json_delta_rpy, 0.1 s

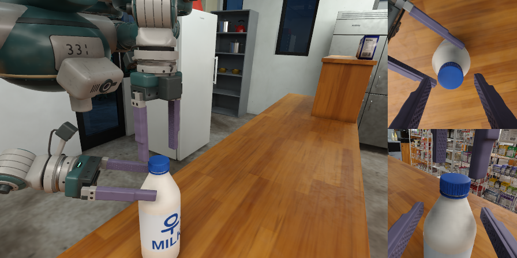R 389 -51 1137, 72 67 -17, 68 -74 0, 80. L 402 -36 1204, 1 0 -100, 13 99 0, 60. Camera 656 -317 1387, -50 79 -36, 83 55 3

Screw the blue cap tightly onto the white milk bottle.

{"right": {"position": {"x": -9.0, "y": -7.3, "z": 3.6}}, "left": {"position": {"x": -1.2, "y": 8.4, "z": 1.8}, "rotation": {"roll": -0.3, "pitch": -2.0, "yaw": 0.0}, "grip": 1.00}}
